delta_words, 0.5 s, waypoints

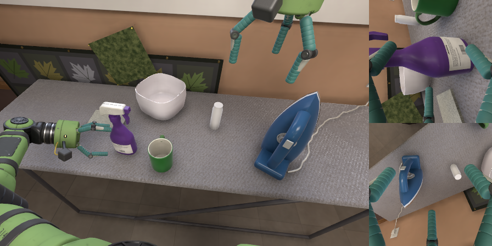R 148 165 300, 0 100 0, -99 0 11, 102. L -238 473 375, 90 37 23, -11 71 -70, 102. Camera 573, 1 73 68, 100 -2 0

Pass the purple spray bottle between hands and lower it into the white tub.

R right 0 L right 43 down 17 away 10 tipaway 0
